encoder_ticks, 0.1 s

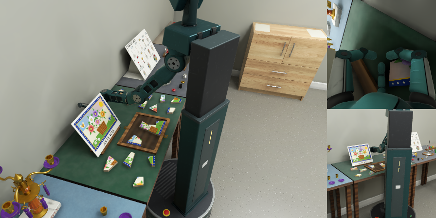R joints -23 33 47 88 -95 76, 410 375 21, -32 68 -66, 36 -56 -75, 26, tips 0 -21 136, 18 10 137, -18 11 136. Torso joints 585. Base. Camera -591 751 952, 56 -55 -62, -69 -72 2
1791,2418,2588,3044,962,2910,26,0,-21,136,18,10,137,-18,11,136,585,0,0,2048

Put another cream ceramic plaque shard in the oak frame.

1825,2426,2572,3036,929,2901,26,0,-21,136,18,10,136,-18,11,136,585,0,0,2048
